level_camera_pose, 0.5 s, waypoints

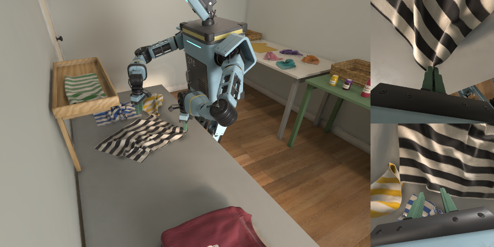R -290 718 1211, -3 100 -2, -27 -2 -96, 39. L 3 760 1078, 0 100 1, 26 -1 97, 2. Base. Camera 1611, 0 56 83, 100 0 0
R427679553497600498473498404039 L501690519500600501526499597002 B500500500

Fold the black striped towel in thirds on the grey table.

R433679555501600500469500405039 L503690512500600501532499595000
